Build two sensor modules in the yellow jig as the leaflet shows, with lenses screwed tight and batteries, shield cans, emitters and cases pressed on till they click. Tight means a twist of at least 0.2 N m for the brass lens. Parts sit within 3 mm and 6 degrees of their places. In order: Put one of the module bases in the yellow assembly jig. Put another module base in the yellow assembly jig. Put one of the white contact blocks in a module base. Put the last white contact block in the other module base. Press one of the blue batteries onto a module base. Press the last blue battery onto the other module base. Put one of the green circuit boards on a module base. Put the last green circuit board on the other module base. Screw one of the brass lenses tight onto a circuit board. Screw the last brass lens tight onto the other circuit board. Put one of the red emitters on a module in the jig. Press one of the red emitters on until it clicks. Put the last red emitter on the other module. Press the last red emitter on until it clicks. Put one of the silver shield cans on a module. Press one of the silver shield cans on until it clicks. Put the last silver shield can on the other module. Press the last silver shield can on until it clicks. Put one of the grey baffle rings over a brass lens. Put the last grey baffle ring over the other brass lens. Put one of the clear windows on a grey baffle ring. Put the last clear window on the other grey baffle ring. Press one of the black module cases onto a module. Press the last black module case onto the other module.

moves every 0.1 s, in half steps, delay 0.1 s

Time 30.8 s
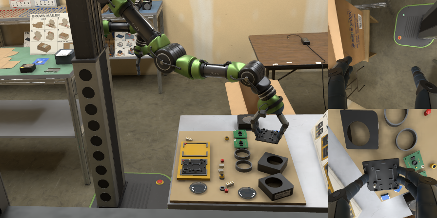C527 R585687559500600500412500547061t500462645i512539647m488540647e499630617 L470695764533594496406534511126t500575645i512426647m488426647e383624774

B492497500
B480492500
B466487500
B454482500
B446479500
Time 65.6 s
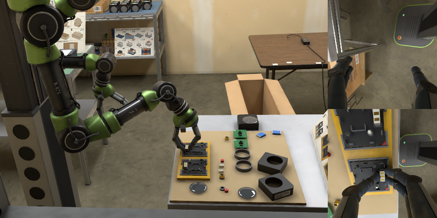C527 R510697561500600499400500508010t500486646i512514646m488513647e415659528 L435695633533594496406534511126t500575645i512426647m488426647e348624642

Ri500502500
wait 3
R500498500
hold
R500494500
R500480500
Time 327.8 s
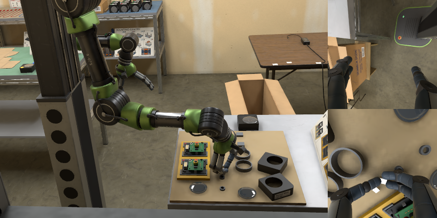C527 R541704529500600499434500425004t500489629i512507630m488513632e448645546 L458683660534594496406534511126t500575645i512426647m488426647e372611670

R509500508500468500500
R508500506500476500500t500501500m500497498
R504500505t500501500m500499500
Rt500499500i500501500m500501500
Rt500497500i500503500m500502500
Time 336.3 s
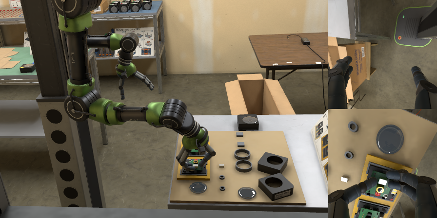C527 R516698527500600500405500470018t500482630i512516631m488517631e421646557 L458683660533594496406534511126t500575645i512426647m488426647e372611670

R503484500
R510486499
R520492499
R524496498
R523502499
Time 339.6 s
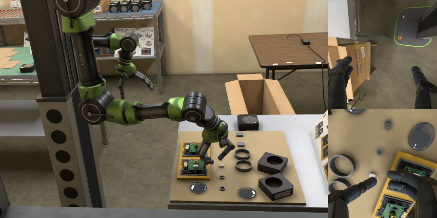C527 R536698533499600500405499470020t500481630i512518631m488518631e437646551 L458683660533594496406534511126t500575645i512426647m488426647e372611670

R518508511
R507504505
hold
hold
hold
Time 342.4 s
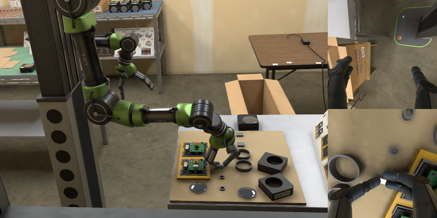C527 R539704535500600500405500470006t500488630i512508631m488513631e439646550 L458683660533594496406534511126t500575645i512426647m488426647e372611670

Rt500503499
R500500500501498502500
R501500502500492500500
R503500500500482500500m500497499
R506500500500470500500
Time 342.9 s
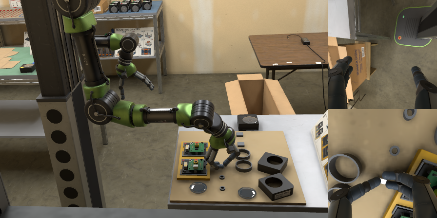C527 R540704535500600500405500468005t500489630i512508630m488513631e439646550 L458683660533594496406534511126t500575645i512426647m488426647e372611670

R507500499500462500500
R510500499500458500500
R508502501500460500500
R507500502500468500500
R506500500500478500500t500501500m500498499
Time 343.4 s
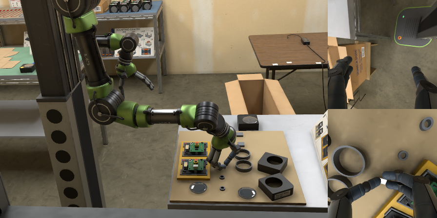C527 R541704535500600500416500445005t500489629i512508630m488513631e443646549 L458683660533594496406534511126t500575645i512426647m488426647e372611670

Rt500500501m500499500
R500500500502494499500t500498500i500502500m500502500
R500502500t500497500i500503500m500503500
Rt500495500i500505500m500505500
R500500500t500493500i500508500m500505500
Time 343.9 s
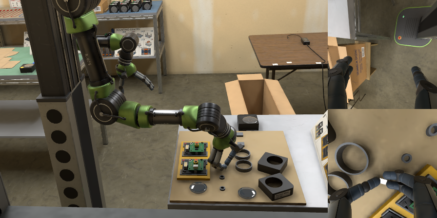C527 R541704535500600500421501439008t500487630i512510630m488515632e445646548 L458683660533594496406534511126t500575645i512426647m488426647e372611670

Rm500503500
Ri500505501m500501499
Rt500499500
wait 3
R497502500498500501500
R497504500
hold
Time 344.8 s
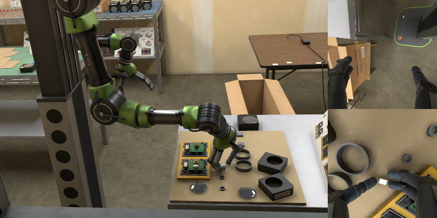C527 R541705535500600500421500439020t500481630i512518631m488518631e445646548 L458683660533594496406534511126t500575645i512426647m488426647e372611670

R498506501
hold
R498506501
hold
hold
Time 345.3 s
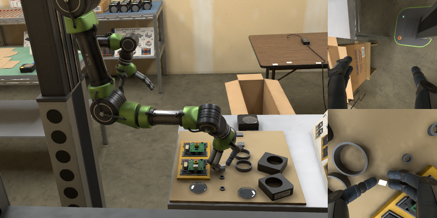C527 R541705535500600500421500439020t500481629i512518631m488518631e445646548 L458683660533594496406534511126t500575645i512426647m488426647e372611670

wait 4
R499504498
Rt500504500i500495500m500495500
hold
R497502500t500504501i500495500m500495500
Rt500504501i500495500m500495500
Rt500504500i500495500m500495500
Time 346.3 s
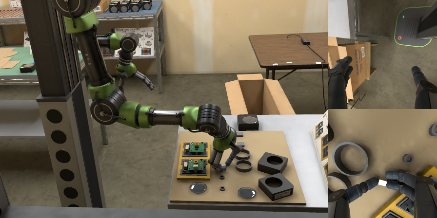C527 R542705535500600500421500439011t500485630i512512631m488514631e445645548 L458683660533594496406534511126t500575645i512426647m488426647e372611670

R496504498t500500499i500495500m500500499
Rt500499500i500495500m500500499
Rt500501500i500497500m500499499
Rt500502499i500500499m500497499
hold
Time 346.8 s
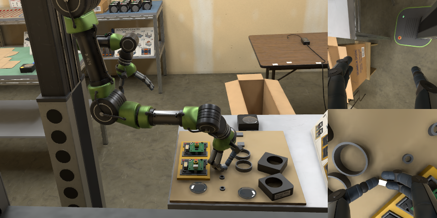C527 R541706535500600500421500439008t500484629i512507631m488513631e445646548 L458683660533594496406534511126t500575645i512426647m488426647e372611670

Rt500502499
Rt500502500
hold
hold
R497494500
R494488502498502501500
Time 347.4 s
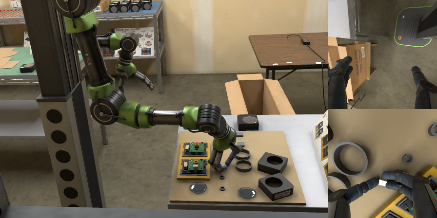C527 R541706535500600500421500439008t500485629i512508630m488513631e445646548 L458683660533594496406534511126t500575645i512426647m488426647e372611670

R485472510500506500500
R473456523500512500500
R453448543500520500500
R434446559500528500500
R416460571500534500500
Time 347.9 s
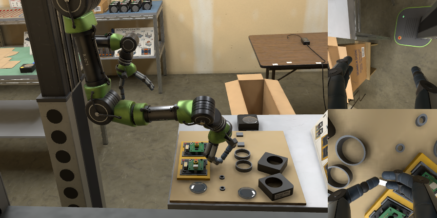C527 R535698540500600500415500447008t500485629i512508630m488513631e437646551 L459683660533594496406534511126t500575645i512426647m488426647e372611670

R410474577500538500500
R416490571500536500500
R430502560500530500500
R453508540500520500500
R473510523500512500500
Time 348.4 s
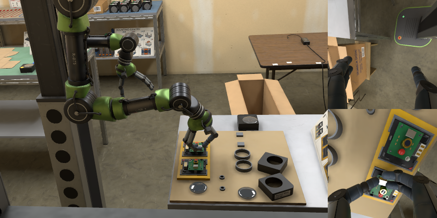C527 R521695552500600499406500466008t500485629i512508630m488513631e420646553 L458683660533594496406534511126t500575645i512426647m488426647e372611670

hold
R495504504501504502500
R498502501
hold
hold
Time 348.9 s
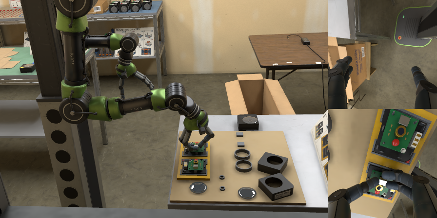C527 R519697554499600500405499470008t500485629i512508630m488513631e416645553 L458683660533594496406534511126t500575645i512426647m488426647e372611670

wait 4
R501500502
R503502503500502500500
hold
hold
R503504500
R500506500
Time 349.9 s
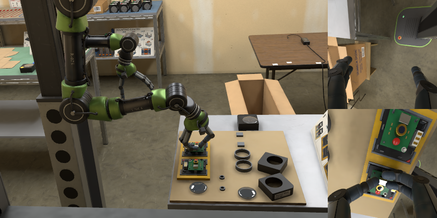C527 R519697555499600500404499471008t500485629i512508630m488513631e417645553 L458683660533594496406534511126t500575645i512426647m488426647e372611670

R500506500
R500506500
hold
hold
hold
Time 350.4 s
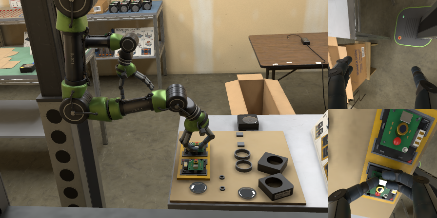C527 R519698555499600500404499471008t500485629i512508630m488513631e417645553 L458683660533594496406534511126t500575645i512426647m488426647e372611670

Rm500498499
Rt500501500m500499500
Rt500499500i500501500m500501500
Rt500497500i500503500m500502500
Rt500496500i500504500m500504500
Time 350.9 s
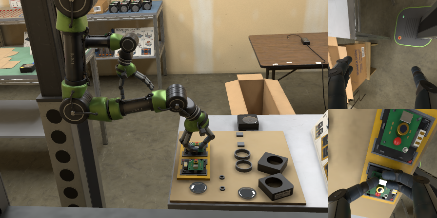C527 R519698555499600500404499471010t500484630i512509630m488514631e417645553 L458683660533594496406534511126t500575645i512426647m488426647e372611670

Rt500496500i500504500
Rt500499500i500507501
hold
R500498500m500500499
R500492500i500502500
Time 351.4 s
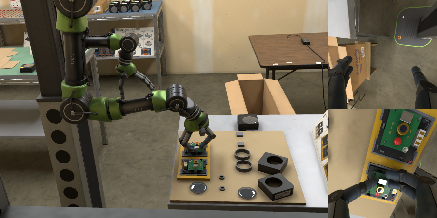C527 R519698555499600500404499471018t500482630i512516631m488517631e417645553 L458683660533594496406534511126t500575645i512426647m488426647e372611670

R500486500
R503484500
R507486499
R514490498
R521494497
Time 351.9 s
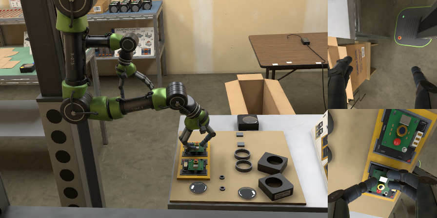C527 R520696555499600500404499471018t500482630i512517631m488517631e418645553 L458683660534594496406534511126t500575645i512426647m488426647e372611670

R521500497
R519502497
R512504498
R504506499
R500512500
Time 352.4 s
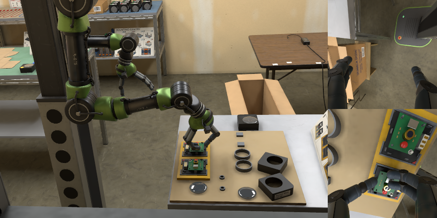C527 R523696554499600500404499471018t500482630i512517631m488517631e421646552 L458683660533594496406534511126t500575645i512426647m488426647e372611670

R500514500
R500516500
R500516500
R500518500
R500518500m500501503
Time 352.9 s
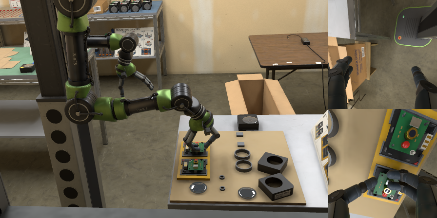C527 R523698554499600500404499471017t500482630i512517631m488516627e421646552 L458683660534594496407534511126t500575645i512426647m488426647e372611670

Rm500501504
Rm500502506
hold
Rm500502507
hold
Rm500503508
R501512502m500503508
R501506502
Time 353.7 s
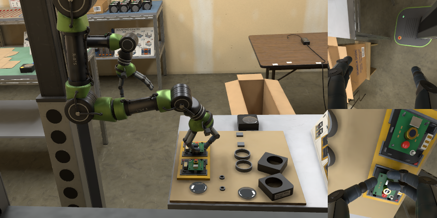C527 R523698554499600500404499470017t500482630i512517631m488516628e421646552 L458683660534594496407534511126t500575645i512426647m488426647e372611670

R501496502m500504508
R501480502
R500464500m500505506
R500452500
R499446498m500500498
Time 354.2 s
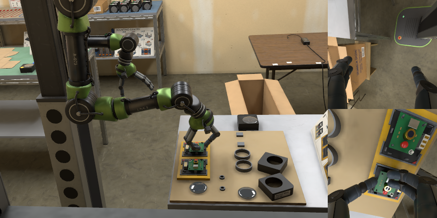C527 R523694554499600500404499471019t500482630i512517631m488519636e421646552 L458683660533594496406534511126t500575645i512426647m488426647e372612670

R497458500m500498495
R498474501m500497495
R500488500
hold
hold
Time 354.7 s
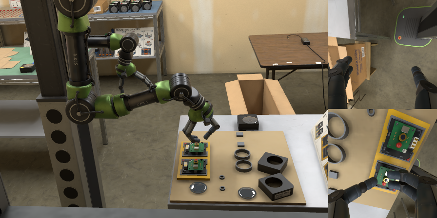C527 R523688554499600500404499471018t500482630i512517631m488517631e422646552 L458683660534594496406534511126t500575645i512426647m488426647e372611670

hold
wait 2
Rt500493507i500507506m500507506
Rt500475516i500524515m500524515
Rt500456517i500544517m500544517
Rt500455509i500548509m500548509
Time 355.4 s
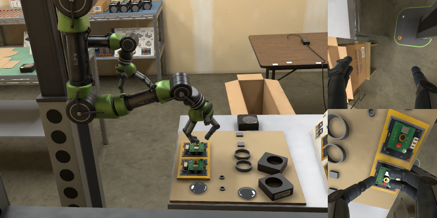C527 R523688554499600500404499471047t500467641i512531642m488531642e422646552 L458683660533594496406534511126t500575645i512426647m488426647e372611670

Ri500534501m500534501
Rt500483497i500517497m500517497
Rt500492498
hold
Rt500503500i500495500m500496500
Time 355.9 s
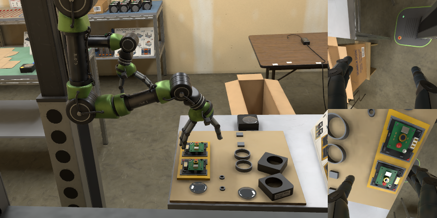C527 R523688554499600500404499471126t500427646i512573646m488573647e422646552 L458683660533594496406534511126t500575645i512426647m488426647e372611670

R506500498500498500500t500513500i500487500m500488500
R512502492500494500500i500487500m500488500
R527504485500490500500t500511500i500488500m500489500
R540506476499484498500t500511500i500488500m500489500
R552508469502480499500t500512500i500488500m500489500
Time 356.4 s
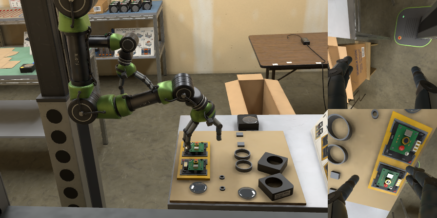C527 R526688553499600500405499468102t500440646i512558647m488559647e424646552 L458683660534594496406534511126t500575645i512426647m488426647e372611670

R558510463502478499500t500511500i500488500m500489500
R563510462500476500500t500511500i500495500m500489500
R564510461499476498500t500505500i500495500m500496500
R566506460499474498500t500505500i500496500m500496500
R566506460499474498500t500502500i500497500
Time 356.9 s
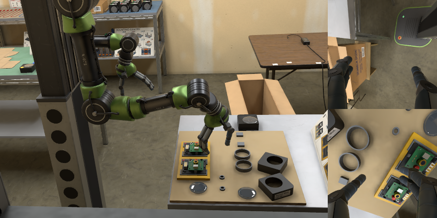C527 R537690546500600500412499453074t500454646i512545647m488545647e436646551 L458683660533594496406534511126t500575645i512426647m488426647e372611670

R566504460500474500500t500510499i500493500m500492499
R566504460500476500500t500502500i500498500m500498500
R564504461502476499500t500511499i500491500m500492500
R563508462502476499500t500496500i500502500m500501500
R555512466502478499500t500496500
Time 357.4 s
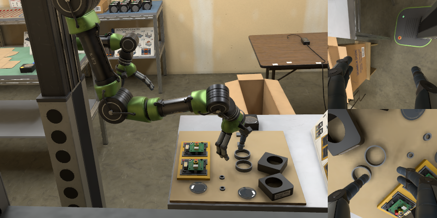C527 R552692537500600500422500437058t500463645i512538647m488539647e454644547 L458683660533594496406534511126t500575645i512426647m488426647e372611670

R545516472500482500500
R531514481499488498500i500502500m500502500
R518510490
R507506496
hold
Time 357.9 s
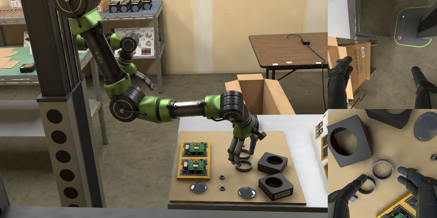C527 R558694533500600500427500431067t500457645i512542647m488541647e462641544 L459683660533594496406534511126t500575645i512426647m488426647e372611670

R500500500
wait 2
R500506500
R498514501501498502500
R498522501
R497526500
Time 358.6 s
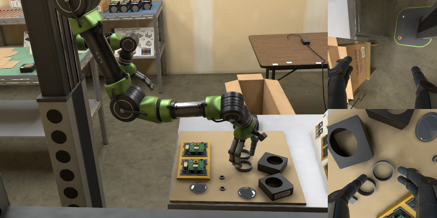C527 R558695533500600500428500431067t500457645i512542647m488542647e462641544 L459683660533594496406534511126t500575645i512426647m488426647e372611670

R497526500
R497524500t500504500i500496500m500496500
R498518501t500505500i500495500m500495500
Rt500505500i500495500m500495500
R498506501t500505500i500495500m500495500
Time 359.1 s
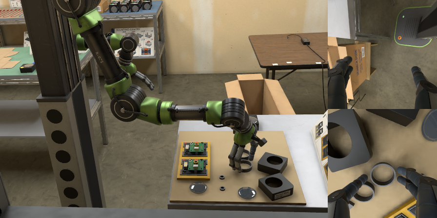C527 R558700533500600500428500431062t500460645i512539647m488539647e463641544 L459683660533594496406534511126t500575645i512426647m488426647e372611670

Rt500505500i500495500m500495500
Rt500505500i500495500m500495500
Rt500501500i500495500m500495500
Rt500502500i500498500m500498500
Rt500506499i500496499m500496499
Rt500510498i500494499m500494499
hold
Rt500510498i500493499m500493499
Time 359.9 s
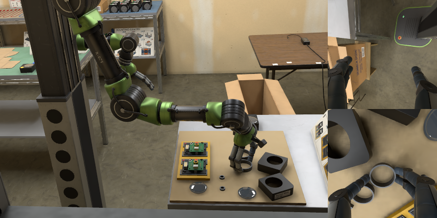C527 R558701534500600500428500431051t500465645i512534647m488534647e463641544 L459683660533594496406534511126t500575645i512426647m488426647e372611670

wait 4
R497498500
hold
hold
hold
R497490500
R493482501500498500500
R480464501500492500500
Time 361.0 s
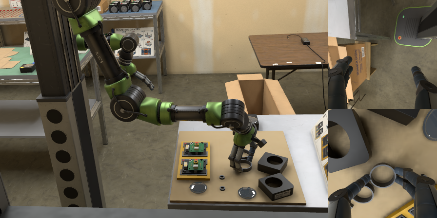C527 R558701533500600500428500430051t500466645i512534647m488534647e462641544 L459683660533594496406534511126t500575645i512426647m488426647e372611670

R463452500500482500500
R441444498500472500500
R418448496500462500500
R405460497500456500500
R398476495500452500500
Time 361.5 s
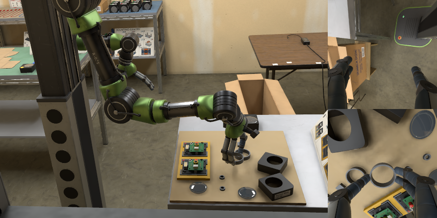C527 R547691533500600500442500418051t500466645i512534647m488534647e455643545 L459683660533594496406534511126t500575645i512426647m488426647e372611670

R397488496501452502500
R395494495501452502500
R397496496501450502500
R397496496500452500500
R408496497500456500500
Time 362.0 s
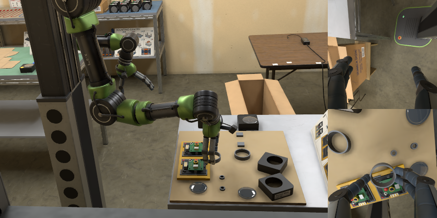C527 R527689532501600500472500404051t500466645i512534647m488534647e443646548 L458683660533594496406534511126t500575645i512426647m488426647e372611670

R422500498500464503500
R448502500500476503500
R470506499500486503500
R484506500
hold
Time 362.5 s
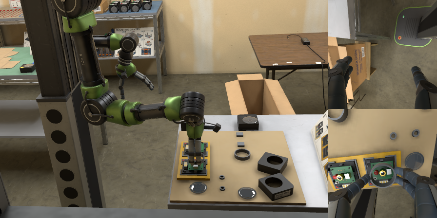C527 R516689532500600500488500401051t500466645i512534647m488534647e437646550 L458683660533594496406534511126t500575645i512426647m488426647e372611670

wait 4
R500500500
hold
hold
hold
R500504500
R500508500
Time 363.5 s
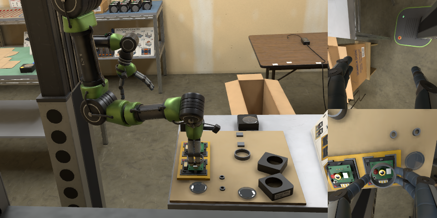C527 R516690532500600500489500401051t500466645i512534647m488534647e437646550 L458683660533594496406534511126t500575645i512426647m488426647e372611670

R501514502
R501514502
R500514500
R500514500
R500512500
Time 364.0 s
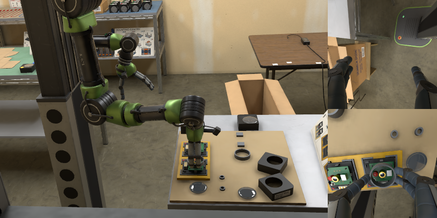C527 R516692532500600500489500401051t500466645i512534647m488534647e437646550 L458683660533594496406534511126t500575645i512426647m488426647e372611670

R498512501
R498508501
R498506501
hold
hold
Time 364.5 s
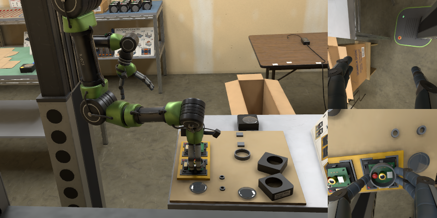C527 R516694532500600500489500401051t500466645i512534647m488534647e436646550 L458683660533594496406534511126t500575645i512426647m488426647e372611670

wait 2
Rt500504500i500496500m500496500
Rt500499500i500499500m500499500
Rt500499500i500502500m500502500
Rt500498500i500503500m500503500
R500500500t500497500i500504500m500504500
Rt500495500i500505500m500505500
Rt500496500
Ri500502500
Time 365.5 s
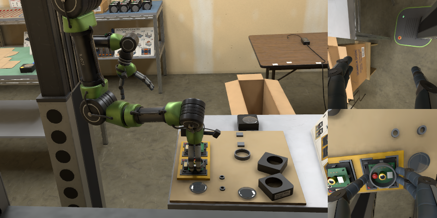C527 R516695532500600500489500401059t500462645i512538647m488538647e436646550 L458683660533594496406534511126t500575645i512426647m488426647e372611670

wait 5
R500498500
R500494500
R500488500
R501480502
R505472503500498500500
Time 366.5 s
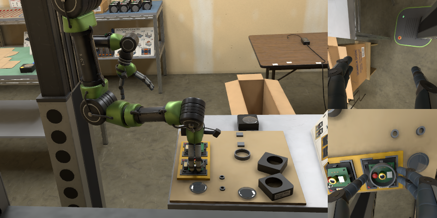C527 R516693532500600500489500401063t500459645i512540647m488540647e437646550 L458683660533594496406534511126t500575645i512426647m488426647e372611670

R520468512500500497500t500498500i500502500m500502500
R541470520499504493500
R567476532t500498500
R592486543500500500500
R609492551501496504500
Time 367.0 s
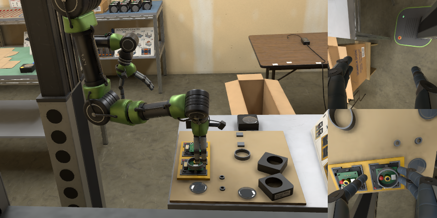C527 R525688536502600500487500401067t500457645i512541647m488541647e442646548 L458683660534594496406534511126t500575645i512426647m488426647e372611670

R619498556
R623502558
R622508557500498500500
R614516553
R598526548
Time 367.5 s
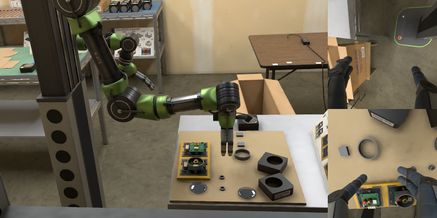C527 R547689545499600500490500401067t500457645i512541647m488542647e459642546 L459683660533594496406534511126t500575645i512426647m488426647e372611670

R575530536
R549526524
R527518514
R514510507
hold
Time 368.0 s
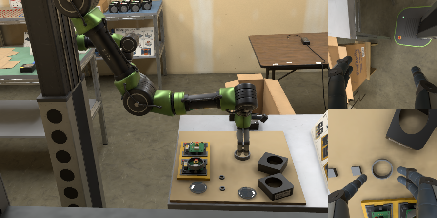C527 R559694551500600500490500401067t500457645i512541647m488542647e472637546 L459683660533594496406534511126t500575645i512426647m488426647e372611670

R501502502
hold
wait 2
R497506500
R497514500
R497524500
